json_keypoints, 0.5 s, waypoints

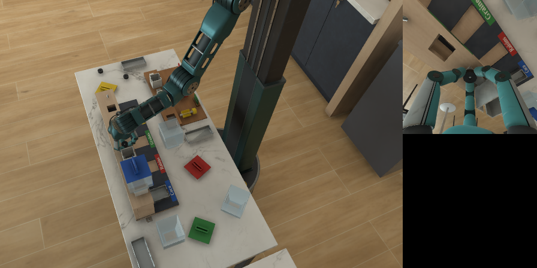R 532 85 155, -1 0 -100, -27 96 0, 20, tips 0 -17 152, 16 9 152, -17 10 153. Base. Camera 585 851 1347, -26 -49 -83, -92 38 6
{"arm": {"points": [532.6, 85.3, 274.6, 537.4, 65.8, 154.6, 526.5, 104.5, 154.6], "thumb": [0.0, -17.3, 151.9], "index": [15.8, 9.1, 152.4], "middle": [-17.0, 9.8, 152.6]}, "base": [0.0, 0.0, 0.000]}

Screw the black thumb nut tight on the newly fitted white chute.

{"arm": {"points": [533.7, 85.8, 275.3, 534.6, 73.0, 155.3, 532.3, 98.1, 155.3], "thumb": [0.0, 6.8, 137.9], "index": [-16.3, -8.9, 128.4], "middle": [16.0, -9.2, 128.5]}}
